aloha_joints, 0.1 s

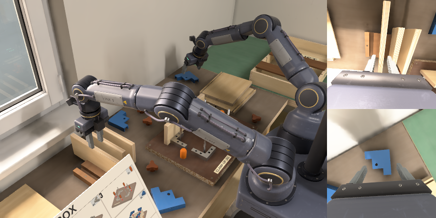R joints 12 55 2 59 -37 43 31, 698 -365 65, 37 -17 -91, -40 -92 0, 87. L joints 16 52 7 45 -25 81 -8, 622 384 138, -1 0 -100, 0 -100 0, 33. Torso joints 463. Base. Camera -67 907 908, 48 -64 -60, -80 -60 1
[0.275, 0.902, 0.120, 0.780, -0.442, 1.408, -0.142, 0.30, 0.211, 0.960, 0.032, 1.021, -0.649, 0.744, 0.534, 0.79, 0.463, 0.000, 0.000, 0.000]

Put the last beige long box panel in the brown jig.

[0.276, 0.910, 0.119, 0.778, -0.442, 1.402, -0.143, 0.30, 0.211, 0.960, 0.032, 1.021, -0.649, 0.745, 0.534, 0.79, 0.462, 0.000, 0.000, 0.000]
